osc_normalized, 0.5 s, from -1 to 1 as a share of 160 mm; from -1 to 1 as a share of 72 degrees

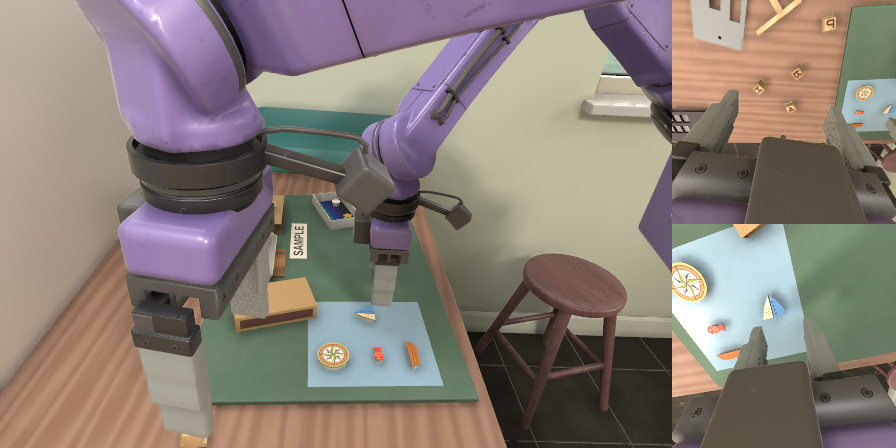R 487 -39 60, 1 0 -100, 15 -99 0, 42. L 580 280 231, 0 0 -100, 0 -100 0, 94. Base. Camera 473 488 466, 14 -85 -51, -98 -18 5

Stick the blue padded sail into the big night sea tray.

[-0.008, 0.027, -0.009, -0.002, 0.000, 0.034, 0.11, 0.000, 0.000, 0.000, 0.000, 0.000, 0.000, -1.00, 0.000, 0.000, 0.000]
